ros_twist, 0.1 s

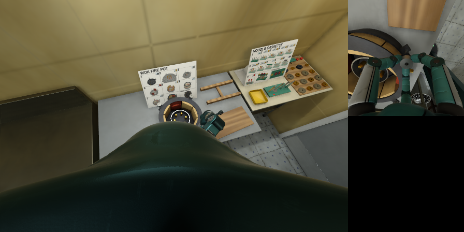R 364 -203 131, -1 1 -100, -100 5 1, 21, tips 0 -19 151, 18 10 150, -15 9 150. Base. Camera 91 0 911, 41 -1 -91, -2 -100 0

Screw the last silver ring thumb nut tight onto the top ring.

twist: {linear: {x: 0.006, y: 0.003, z: 0.008}, angular: {x: 0.03, y: 0.02, z: -0.77}}
gripper: {position: 0.006}
thumb: {thumb_x: 0.000, thumb_y: -0.114, thumb_z: 0.095}
index: {index_x: 0.118, index_y: 0.069, index_z: 0.117}
middle: {middle_x: -0.118, middle_y: 0.069, middle_z: 0.116}
cmd_vel: {linear: {x: 0.000, y: 0.000}, angular: {z: 0.00}}
